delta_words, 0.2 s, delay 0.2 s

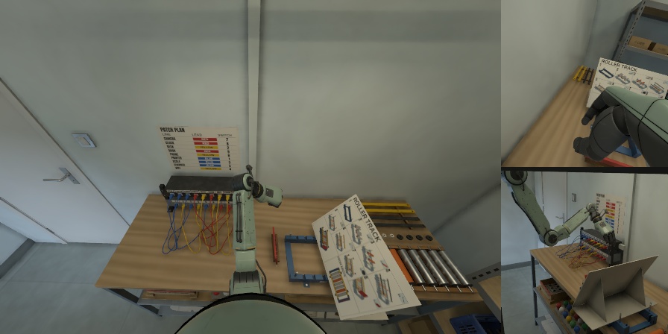R 101 699 546, 3 93 36, 99 1 -12, 16, tips 19 31 148, 20 81 150, 8 53 90, -13 49 80. Base. Head 0 41. Camera 962, 0 66 75, 100 0 0

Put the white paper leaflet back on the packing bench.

R up 3 near 5 tipaway 0 open 1t500499500i500501500m500500499r500500500 B411500500
